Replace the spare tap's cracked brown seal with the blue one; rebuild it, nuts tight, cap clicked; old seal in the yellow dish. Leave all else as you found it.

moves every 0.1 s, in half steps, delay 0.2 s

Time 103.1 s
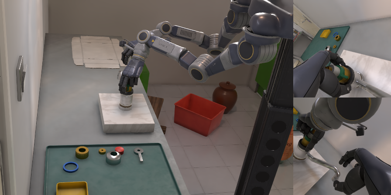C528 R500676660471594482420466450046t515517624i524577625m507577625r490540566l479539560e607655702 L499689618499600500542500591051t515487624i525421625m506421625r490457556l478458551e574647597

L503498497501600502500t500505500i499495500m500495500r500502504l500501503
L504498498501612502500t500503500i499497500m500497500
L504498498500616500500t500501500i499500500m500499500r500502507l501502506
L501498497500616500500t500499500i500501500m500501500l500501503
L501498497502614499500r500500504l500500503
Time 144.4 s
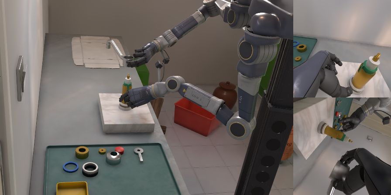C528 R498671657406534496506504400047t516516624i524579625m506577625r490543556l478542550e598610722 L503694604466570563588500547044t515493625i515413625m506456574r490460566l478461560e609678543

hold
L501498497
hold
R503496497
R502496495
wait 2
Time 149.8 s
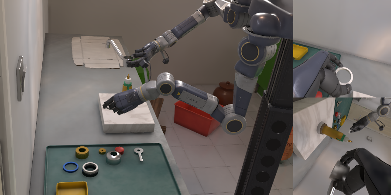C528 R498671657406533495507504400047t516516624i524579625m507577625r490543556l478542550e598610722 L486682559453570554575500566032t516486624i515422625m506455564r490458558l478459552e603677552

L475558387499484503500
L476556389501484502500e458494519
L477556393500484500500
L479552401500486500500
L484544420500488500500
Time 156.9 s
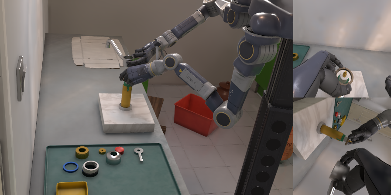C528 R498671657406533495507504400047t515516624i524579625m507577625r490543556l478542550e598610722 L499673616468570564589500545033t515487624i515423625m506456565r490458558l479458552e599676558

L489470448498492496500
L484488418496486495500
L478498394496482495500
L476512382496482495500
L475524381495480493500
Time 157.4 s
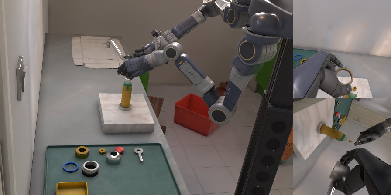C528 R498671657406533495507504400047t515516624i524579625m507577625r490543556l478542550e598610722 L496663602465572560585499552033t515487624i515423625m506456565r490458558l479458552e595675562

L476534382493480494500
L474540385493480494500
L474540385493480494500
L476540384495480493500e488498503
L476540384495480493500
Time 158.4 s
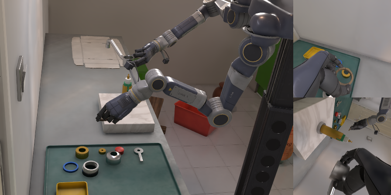C528 R498671657406533495507504400047t515516624i524579625m507577625r490543556l478542550e598610722 L480684536457583536560496580033t515487624i515423625m506456565r490458558l479458552e587674558

L476538384493480494500
L474538385493480494500
L474540385493480494500
L475540387493480494500
L476536395493480494500
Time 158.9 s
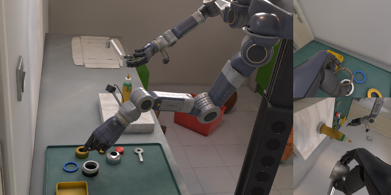C528 R498671657406533495507504400047t515516624i524579625m507577625r490543556l478542550e598610722 L473694507457587525545498589033t514487624i515423625m506456565r490458558l479458552e576670556

L478530405494482496500
L484522429497486497500
L490514454497492497500
L495504478497496499500
hold
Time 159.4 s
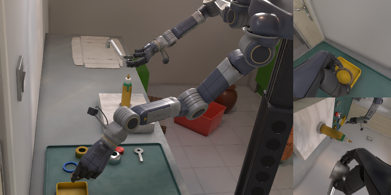C528 R498671656406533495507504400047t515516624i524579625m507577625r490543556l478542550e598610722 L468703482458590515532499595033t514487624i515423625m506456565r490458558l479458552e561663548

hold
Ri498473494
hold
L502500499
L501504493500498500500t501492500
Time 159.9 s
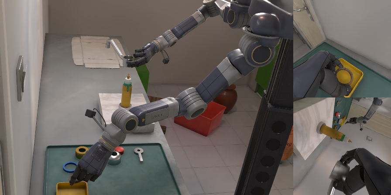C528 R498671656406533495507504400047t515516624i525579625m507577625r490543556l478542550e598610722 L467704481458590514531500595033t514487624i515423625m506456565r490458558l479458552e560662546

L501510480500496500500
L500522470500496500500
L501536465500496500500
L500546474500496500500
L501550487
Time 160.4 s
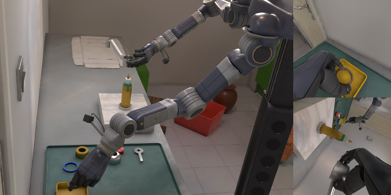C528 R498671656406533495507504400047t515516624i525579625m508577625r490543556l478542550e598610722 L467708476458590513528500596033t514487624i515423625m506456565r490458558l479458552e559661544

L503544497
L504530498498500501500
L503518501t501496500i501504500
Lt500499500i500501500
L504500498t500501500i500499500
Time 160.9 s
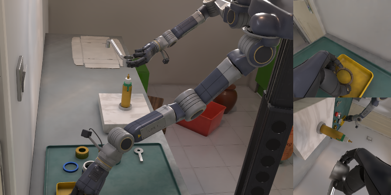C528 R498671656406533495507504400047t515516624i525579625m508577625r490543556l478542550e598610722 L466719473458590512527500596033t514487624i515423625m506456565r490458558l479458552e558660540

Lt500503500i500497500
Lt500504500i500496500
hold
Lt501500500i500497500m500501504r500500502l500502502
Lm500500506l500502503
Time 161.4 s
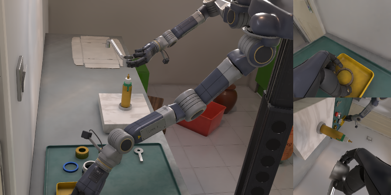C528 R498671656406533495507504400047t515516624i525579625m508577625r490543556l478542550e598610722 L467719473458590512527500596039t514491625i515419625m506456565r490458558l479458552e558660539

Lm500501507r500502506l500501502
L503498501t500499500m500500505r500501505l500500502
Lm500500503r500501505
L503498501r500500502l500500502
Lm500500501r500500501
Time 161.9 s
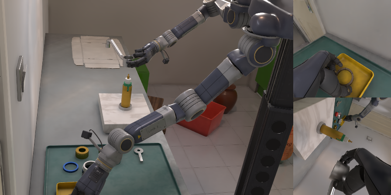C528 R498671656406533495507504400047t515516624i525579625m508577625r490543556l478542550e598610722 L467719473458590512527500596038t515490625i515417625m506457573r490460564l478460556e558660539

Lr500500501l500500502
L503496501
L503478501
L503458501t500503500i500497500l501500501
Rt504550479 L501444513499504498500
L497440529498512494500t500502500
L491456558490530487500i500499500l500501501e500500526
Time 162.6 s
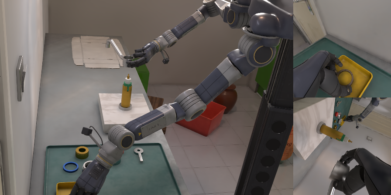C528 R498671656406533495507504400047t515516624i525579625m508577625r490543556l478542550e598610722 L467715474458590511527500596039t515491625i515416625m506456574r490460566l478460558e558660541

L486478586483548479500
L480492610479560474500
L478498621478564472500
L480506621478562472500
L484514608479556474500
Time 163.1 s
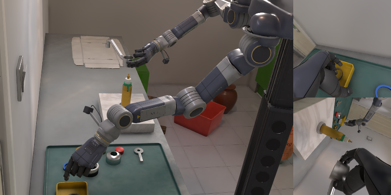C528 R498671656406533495507504400047t516516624i525579625m508577625r490543556l478542550e598610722 L464706492476596511557505582042t515493625i515414625m506456574r490460566l479461560e560661547

L487514579483544481500
L493512551491528489500
L498506522498514494500
L502500506
hold
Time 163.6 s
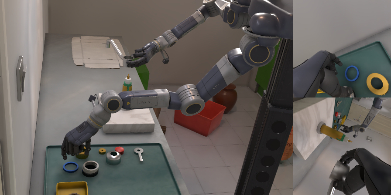C528 R498671657406533495507504400047t516516624i525579625m508577625r490543556l478542550e598610722 L460709517500600500588501547043t515493625i515414625m506456574r490460566l479461560e559661551

hold
L493512494
L484526487
L481536486
L484542487
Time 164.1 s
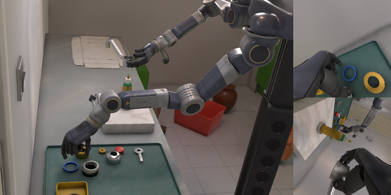C528 R498671657406533495507504400047t516516624i525579625m508577625r490543556l478542550e598610722 L459710518500600500589500546043t515493625i515414625m506456574r490460566l479461560e558660551

L492538492
L498526496t500497500i500505500
L502514499t500489500i500511500
Lt500497500i500504500r500500499l500500499
Rt505550479 Lt501494500i501506500m500500497r500500497l501500498
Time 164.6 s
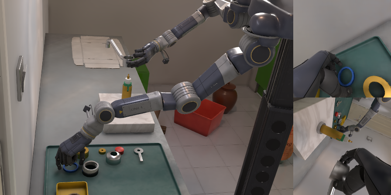C528 R498671656406533495507504400047t516516624i525579625m508577625r490543556l478542550e598610722 L455720515500600500589499546041t515492625i515415625m506456574r490460566l479461560e554657547

Lt500495499i501506499l501500497
Lm500500497r500500497
Lt500494499i500507499m500500497r500500497l500500497
Lm500500497r500500497
Lm500500497r500500497l500499498
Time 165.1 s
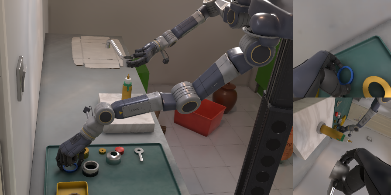C528 R498671656406533495507504400047t516516624i525579625m508577625r490543556l478542550e598610722 L455721515500600500589500546032t515486624i515421625m506456571r490460563l479461557e554657546

Lt501494500i501507500m500500497r500499498
hold
Lm500499498r499499499l500499499
hold
L504490500
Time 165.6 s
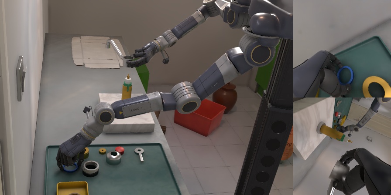C528 R498671656406533495507504400047t516516624i525579625m508577625r490543556l478542550e598610722 L455721515500600500589500546032t515486624i515422625m506456566r490459559l479460554e554657546

L504474500t500492499r500499499l500499499
L506454500
L514440497m500500499r500499499
L534444493500484500500
L557462492500458500500
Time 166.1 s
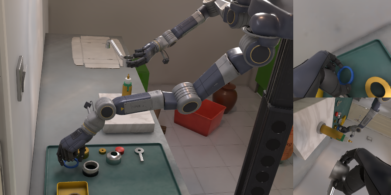C528 R498671656406533495507504400047t516516624i525579625m508577625r490543556l478542550e598610722 L456714515500600500589500546032t515486624i515422625m506455565r490458558l478459553e555658548

L572480490500442500500
L571492488500444500500e534520529
L556506490499458498500
L534518493499476498500
L517526495500490500500
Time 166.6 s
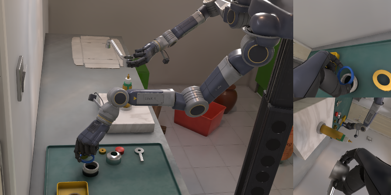C528 R498671657406533495507504400047t516516624i525579625m508577625r490543556l478542550e598610722 L472707513499600500565500576032t515485624i515422625m506455564r490458558l478458552e564664555

L507528497
L504522498t500497500i500504500
Lt500501500i500501500
L504502498506498508500t500502500i500499500
L505500496518498523500t500502500i500497500
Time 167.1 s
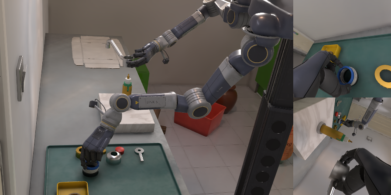C528 R498671656406533495507504400047t516516624i525579625m508577625r490543556l478542550e598610722 L475713513500600500559500581033t515486624i515421626m506455564r490458558l478458552e567666555

L508502494528500536500t500503500i500496500
L510504492533500545500t500504500i500495500m500501502r500500502l500500501
L511504491536500550500t500503500m500501505l501502503
L510504492537500552500m500501507r500503504l500501503
L508504492534500546500m500500506r500502504l501502503
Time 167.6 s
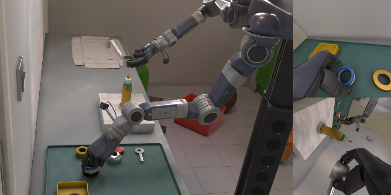C528 R498671656406533495507504400047t516516624i525579625m508577625r490543556l478542550e598610722 L475714512467591524559500581040t515491624i515416626m506456567r490458559l478459554e580672553

L507504495530502542500m500500504r500502503l501502503
L507504495521500530500t500495500i500508500m500500503r500500504l501501504
Li500509500
Li500505500r500499502
Lt500501500
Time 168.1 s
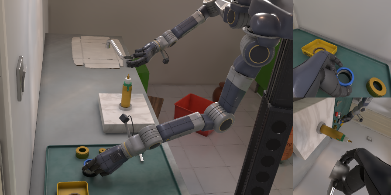C528 R498671656406533495507504400047t517516624i525579625m508577625r490543556l478542550e598610722 L476714511442570541559501581036t515489624i515420626m506457574r490461565l479461559e589676550

Lt500497500i500505499m500500499r500500499l500500499
Lt501493500i501508499m500500497r500500497l500500497
Ll501500497
Lt500492499i501507499m500500497r500500497l501499497
Lm500500497r500500497l501499497
L503488501m500500497r500500497
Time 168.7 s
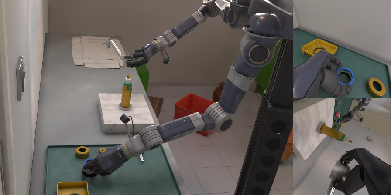C528 R498671656406533495507504400047t517516624i525579625m508577625r490543556l478542550e598610722 L475714512442570542559500581033t515488625i515424625m506457571r490460563l479461557e589676550

L503468503m500500497r500500497l500500498
L508452518500502500500
L512440545503506501500m500500497r500499498l500499498
L517436573501510502500
Rt503550479m498476492 L524438594500514500500
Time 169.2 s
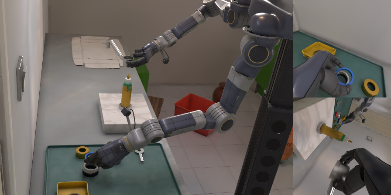C528 R498671656406533495507504400047t517516624i525579625m508577625r490543556l478542550e598610722 L476707515442570543559500580032t515487624i515424625m506457567r490460559l479460553e591676550

L527442608500516500500m500499499r499499499
L526444610500516500500
L526442610502516499500
L526442610502516499500
L525442609500516500500
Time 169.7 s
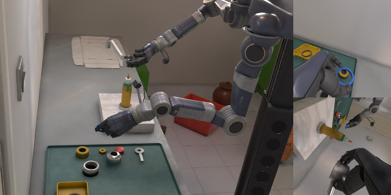C528 R498671657406533495507504400047t516516624i525579625m507577625r490543556l478542550e598610722 L483689545449570550570500571033t515487624i515424625m506456564r490459558l479459552e603677549

L525442609500516500500
L526442610500516500500
L528442610500516500500
L527444608502516499500
L526446610502516499500
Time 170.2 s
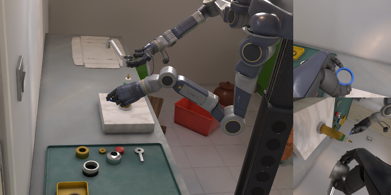C528 R498671657406533495507504400047t516516624i525579625m507577625r490543556l478542550e598610722 L490673576457570557580500561033t515487624i515424625m506456564r490459558l479459552e601677550

L526458610500516500500
L526474610500516500500
L525492602501514502500
L523506588501512502500
L517524562502510499500t501492500r500499500
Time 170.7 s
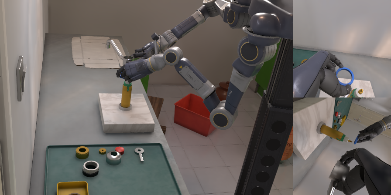C528 R498671657406533495507504400047t516516624i525579625m507577625r490543556l478542550e598610722 L496664604464570562587500550033t515487624i515424625m506456564r490459558l479459552e595676556

L509544533
L505552513
L504548500
L503534497
hold
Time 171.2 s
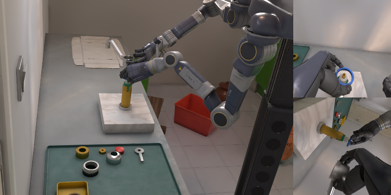C528 R498671657406533495507504400047t516516624i525579625m507577625r490543556l478542550e598610722 L499674617468569564589500545033t515487625i515423625m506456564r490458558l479459552e597676557

hold
hold
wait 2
L500500496
hold
L502498495
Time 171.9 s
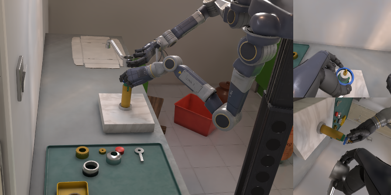C528 R498671657406533495507504400047t516516624i525579625m507577625r490543556l478542550e598610722 L499677616468569565589500545033t515487625i515423625m506456564r490458558l479459552e598677555

L503498497
hold
hold
L501504497
L503512497
L503518497
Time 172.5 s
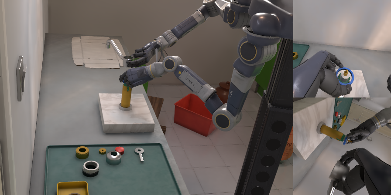C528 R498671657406533495507504400047t516516624i525579625m507577625r490543556l478542550e598610722 L499677616468569564589500545033t515487625i515423625m506456564r490458558l479459552e598677555

L501520497
L501522497
L501524497
Rt502550479 L504538498
L504552498
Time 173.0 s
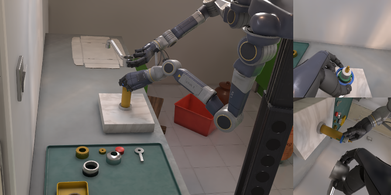C528 R498671657406533495507504400047t516516624i525579625m507577625r490543556l478542550e598610722 L499682616468569565589500545033t515487625i515423625m506456564r490458558l479459552e600677553

L503562497
L501564497
L501562497
L501554497
L503540497499500503500
